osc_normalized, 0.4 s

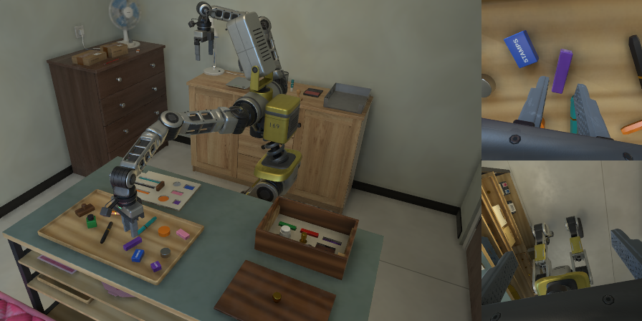R 390 -103 1246, 0 0 -100, 0 -100 0, 110. L 159 764 903, 0 0 -100, 96 -27 0, 31. Base. Camera -554 1466 1747, 36 -78 -51, -90 -44 4

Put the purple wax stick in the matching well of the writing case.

[0.000, 0.000, 0.000, 0.000, 0.000, 0.000, -1.00, 0.000, -0.002, -0.131, -0.001, 0.001, 0.015, 0.44, 0.000, 0.000, 0.000]
